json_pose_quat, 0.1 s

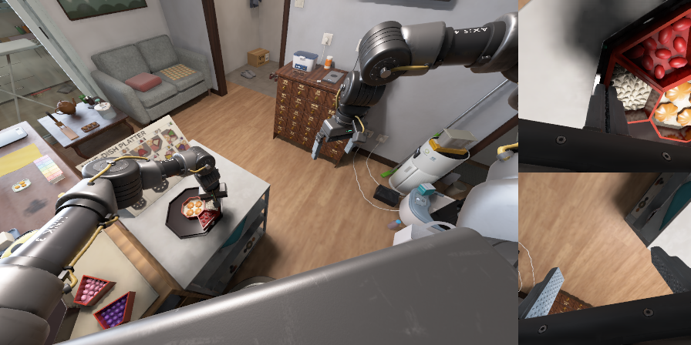R 454 -344 364, 0 0 -100, 0 100 0, 110. L 540 78 48, 0 0 -100, 7 100 0, 2. Base. Head -14 52. Camera 123 -18 770, 59 -15 -79, -24 -97 0
{"right": {"position": [0.454, -0.344, 0.364], "rotation": [0.000, 0.000, -1.000, 0.000], "gripper": 0.110}, "left": {"position": [0.540, 0.078, 0.048], "rotation": [0.000, -0.035, -0.999, 0.000], "gripper": 0.002}, "base": [0.000, 0.000, 0.000], "head": [-0.240, 0.911]}

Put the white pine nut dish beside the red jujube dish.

{"left": {"position": [0.540, 0.077, 0.042], "gripper": 0.000}}
